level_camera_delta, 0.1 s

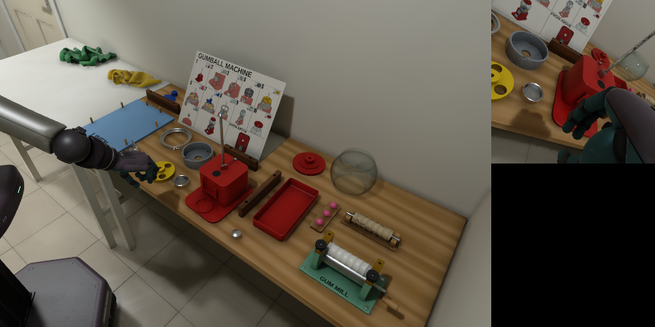R -291 675 676, 7 100 4, 82 -8 57, 20, tips 15 30 124, 24 64 125, 6 65 125, -10 40 66, -22 39 60. Base. Camera 823, 0 67 74, 100 0 0

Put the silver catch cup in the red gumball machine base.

R500526500500500500501t500500500i500500500m500500500r500500500l501500499 B500500500
